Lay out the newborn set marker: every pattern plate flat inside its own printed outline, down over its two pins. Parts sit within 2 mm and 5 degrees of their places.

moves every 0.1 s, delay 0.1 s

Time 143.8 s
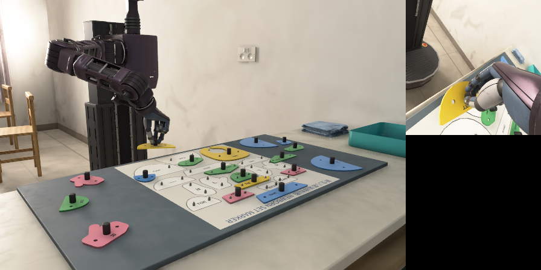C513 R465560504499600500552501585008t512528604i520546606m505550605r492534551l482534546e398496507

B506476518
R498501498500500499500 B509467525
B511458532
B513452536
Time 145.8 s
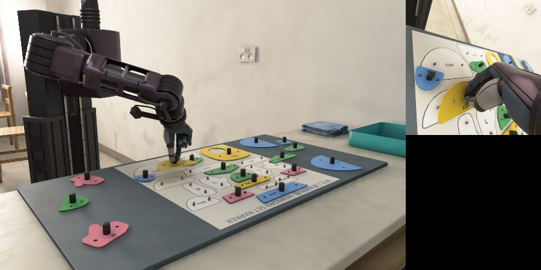C513 R483560459500600499515501599007t512528604i520546605m505550605r492534551l482534546e420496436

hold
hold
hold
R496511499500502496500
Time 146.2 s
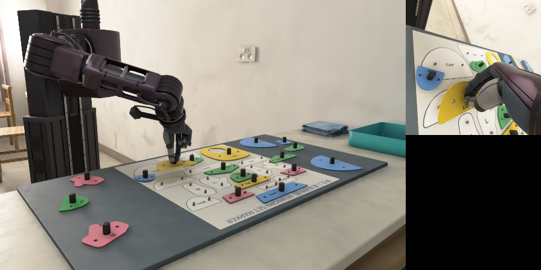C513 R483560458500600500515500599007t512528604i520546605m505550605r492534551l482534546e420496436

R493522496500503493500
R494521496500502494500t502503499
R497514499
R500509501
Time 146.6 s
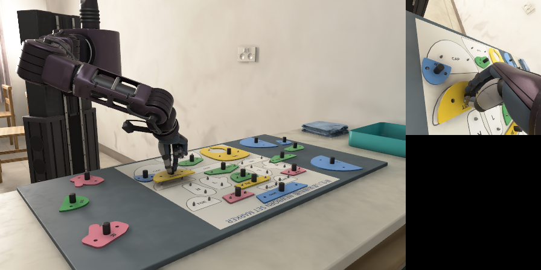C513 R481567457507600500518499598007t513527604i520546605m505549605r492534551l482534546e416499436

R500508502
R500507501
R500507501
R500505501t499503500
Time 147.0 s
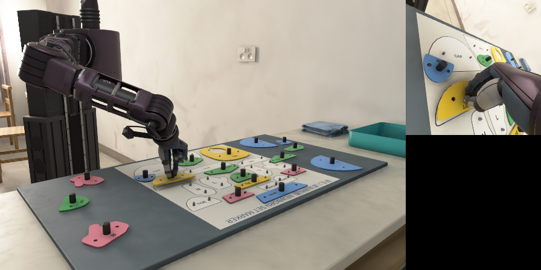C513 R481570457508600500518499598007t514528604i520546605m505549605r492534551l482534546e416501436

Rm500498499
hold
Rt498504499
R500504501r500500499
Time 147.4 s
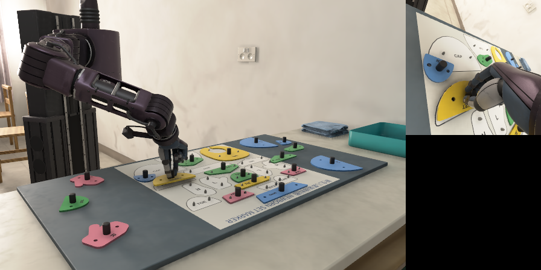C513 R481570457508600499518499598007t514528604i520546605m505549605r492534551l482534546e416501436

R500498501
R500491501
R500488501
R499490501
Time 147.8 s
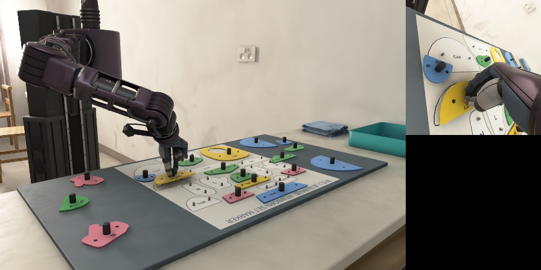C513 R481567457507600499518499598007t513528604i520546605m505549605r492534550l482534546e416500436

hold
R500498501
hold
hold
R500503501501501501500
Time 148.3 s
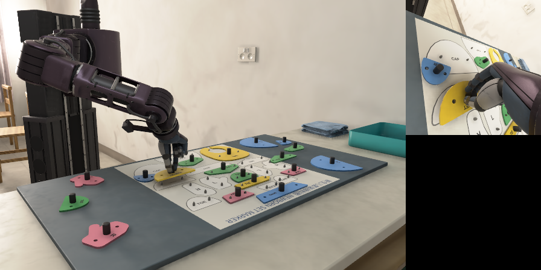C513 R481566457507600500518499598007t513528604i520546605m505549605r492534550l482534546e415500436

R500507501501502502500
R500507501501502502500
R500504501
R499504501
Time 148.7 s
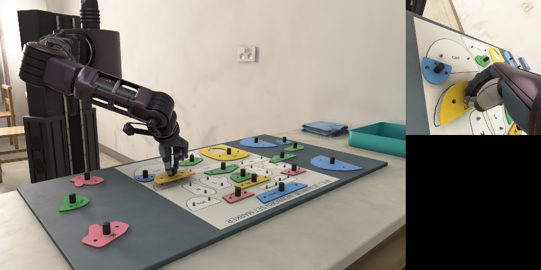C513 R482568457505600501520498598007t513528604i520546605m505549605r492534550l482534546e416501436

R499506501e502500500
R500507501e503501501
R500506501e502502501
R499504501
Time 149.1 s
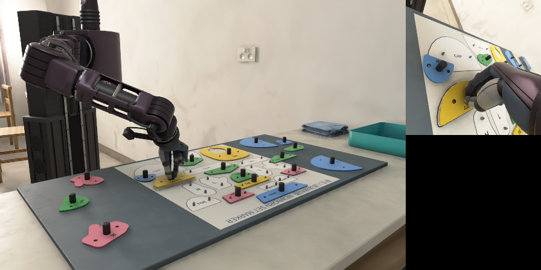C513 R482571457505600501520498598007t513528604i520546605m505549605r492534550l482534546e417501436

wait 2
R500499501t500503499m500498499
Rt500501500i500499500m500499500
R500499501t500499500i500501500m500501500
Rt500497500i500503500m500503500
Rt500495500i500506500m500505500
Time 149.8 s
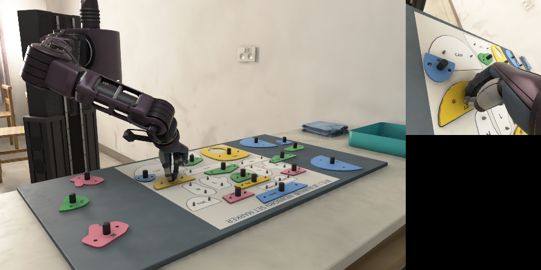C513 R481572457505600501520498598008t513527604i520546605m505550605r492534550l482534546e417502436

R500497501t500494500i500511500m500506500r500500502l500500501
R500486501t500497500i500508500r500500503
R498476502l500500502
R491475504499495500500
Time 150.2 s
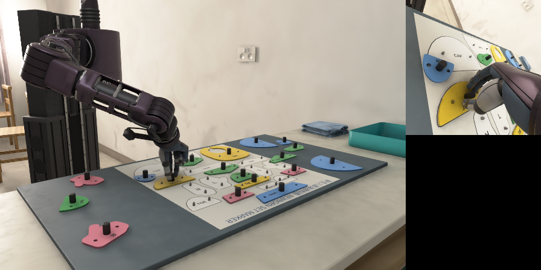C513 R481568457505600501520498598022t512522604i520556605m505556605r492534552l482534547e416499436

R483479507499490501500r500500502
R478485508499487502500l500500501
R475490509499486502500
R474497510500486502500r500500501
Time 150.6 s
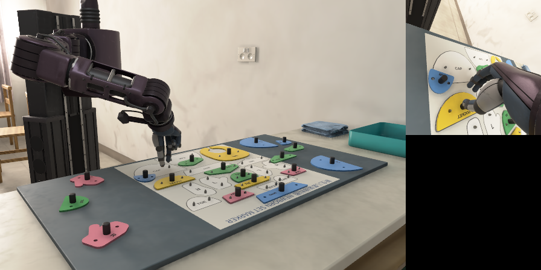C513 R475561459504600500509500600022t512522604i520556605m505557605r492534554l482534548e412497435

R474504510500486503500l501499502e494498499
R479508508500488502500
R486509506499491501500l500499501
R492507504
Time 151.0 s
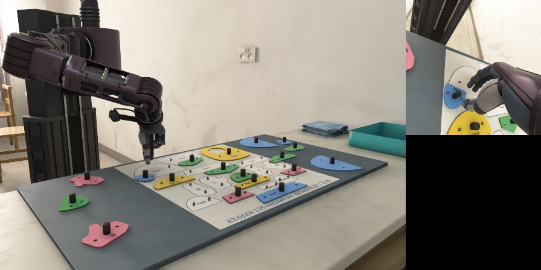C513 R465562462501600500488500599022t512522604i520556605m505557605r492534555l482533550e409496434

R497502502500499501500
hold
hold
R501508501e500507500
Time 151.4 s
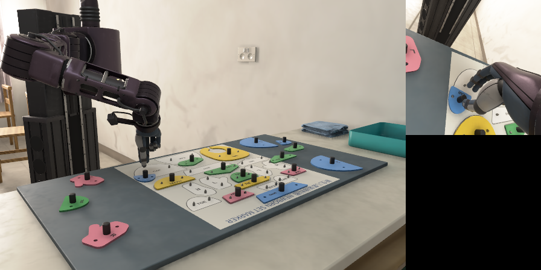C513 R463563463500600500485500599022t512522604i520556605m505557605r492534555l482533550e409497434

R501516500500499500500t500504500i500495500m500495500
R501517500
R500512501t500504500i500495500m500495500
R499508502t500503500i500494500m500495500
